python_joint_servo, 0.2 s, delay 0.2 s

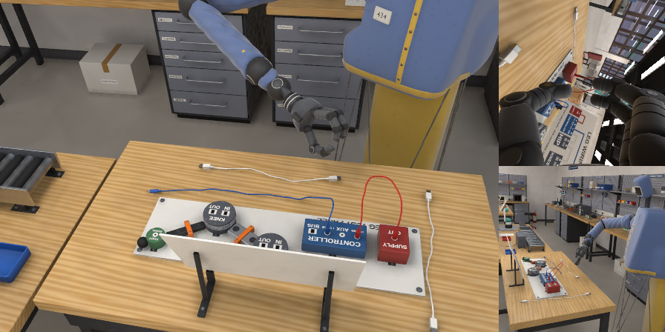R joints 71 57 -99 134 -6 -2 50, 547 54 157, 16 95 -27, -21 30 93, 30, tips 0 -27 158, 15 25 160, -15 26 160. Torso joints 714. Base. Camera 1453 566 1028, -53 -51 -68, -66 75 -5
arm.servo_j([1.238, 0.997, -1.721, 2.343, -0.099, -0.037, 0.876])
arm.gripper.move(0.030)
arm.move_thumb(0.000, -0.027, 0.158)
arm.move_index(0.015, 0.025, 0.160)
arm.move_middle(-0.015, 0.026, 0.160)
torso.move(0.714)
base.move(0.000, 0.000, 0.000)

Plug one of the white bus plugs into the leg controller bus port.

arm.servo_j([1.316, 0.923, -1.765, 2.374, -0.228, -0.115, 0.224])
arm.move_index(0.015, 0.026, 0.160)
arm.move_middle(-0.015, 0.025, 0.160)
